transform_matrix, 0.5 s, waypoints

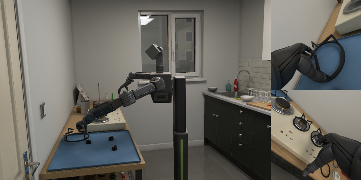R 423 -397 257, -1 0 -100, 97 25 -1, 81, tips 13 -11 103, 18 89 104, 3 90 105, -10 91 102, -23 86 87. L 643 308 79, 20 -11 -97, -84 48 -23, 41, tips 12 -2 105, 14 -73 105, 6 -37 53, -9 -34 48, -18 -35 43. Base. Camera 61 1915 609, 10 -99 -14, -99 -10 -3
right matrix: -0.253 0.967 -0.010 0.423 0.967 0.253 0.000 -0.397 0.002 -0.010 -1.000 0.257; gripper: 0.081; thumb: 0.013 -0.011 0.103; index: 0.018 0.089 0.104; middle: 0.003 0.090 0.105; ring: -0.010 0.091 0.102; little: -0.023 0.086 0.087
left matrix: -0.497 -0.845 0.197 0.643 -0.868 0.484 -0.113 0.308 0.000 -0.227 -0.974 0.079; gripper: 0.041; thumb: 0.012 -0.002 0.105; index: 0.014 -0.073 0.105; middle: 0.006 -0.037 0.053; ring: -0.009 -0.034 0.048; little: -0.018 -0.035 0.043
base: 0.000 0.000 0.000

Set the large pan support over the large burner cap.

right matrix: -0.253 0.967 -0.009 0.422 0.967 0.253 -0.001 -0.397 0.001 -0.009 -1.000 0.257; little: -0.024 0.089 0.085
left matrix: -0.497 -0.844 0.204 0.619 -0.868 0.483 -0.117 0.249 0.000 -0.235 -0.972 0.176; gripper: 0.026; thumb: 0.016 -0.038 0.099; index: 0.016 -0.040 0.099; ring: -0.009 -0.034 0.047
